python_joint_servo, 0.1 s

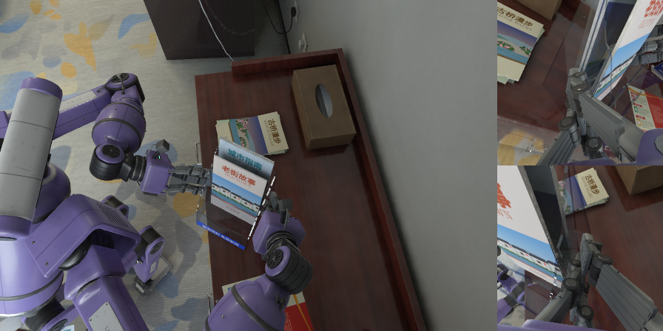R joints -45 77 93 103 135 -73 157, 454 -475 962, 46 49 -74, 39 -86 -33, 0. L joints 116 15 -55 131 -146 98 111, 408 -294 946, 49 -69 -53, -34 -71 62, 0. Torso joints 214. Camera 276 -571 1770, 27 24 -93, 61 -79 -2
right.servo_j([-0.791, 1.349, 1.622, 1.804, 2.360, -1.277, 2.742])
right.gripper.move(0.000)
left.servo_j([2.024, 0.268, -0.955, 2.279, -2.540, 1.714, 1.937])
left.gripper.move(0.000)
torso.move(0.214)

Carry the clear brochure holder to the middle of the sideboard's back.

right.servo_j([-0.785, 1.353, 1.615, 1.815, 2.385, -1.280, 2.744])
left.servo_j([2.021, 0.265, -0.958, 2.265, -2.554, 1.683, 1.928])
